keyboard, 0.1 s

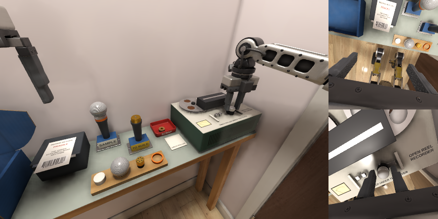R 268 240 438, 0 100 0, 98 0 18, 34. L -255 85 172, 0 100 0, 92 0 39, 110. Base. Camera 1134, 0 50 87, 100 0 0

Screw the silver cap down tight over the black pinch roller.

R> x29
